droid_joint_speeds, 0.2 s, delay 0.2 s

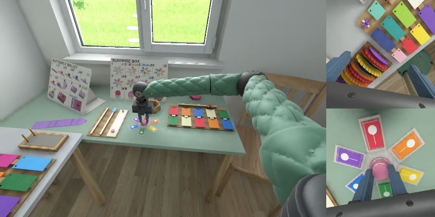R joints 81 45 -95 99 -98 79 -94, 789 -218 30, 0 0 -100, -52 -85 0, 29. L joints -60 79 88 125 102 -115 27, 434 612 378, 0 0 -100, 0 -100 0, 110. Torso joints 562. Head -25 37. Camera 138 -34 626, 72 -34 -60, -43 -90 0

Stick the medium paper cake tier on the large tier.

[0.00, 0.00, 0.00, 0.00, 0.00, 0.00, 0.00, 0.78, 0.00, 0.00, 0.00, 0.00, 0.00, 0.00, 0.00, 0.00, -0.001, 0.00, 0.00]
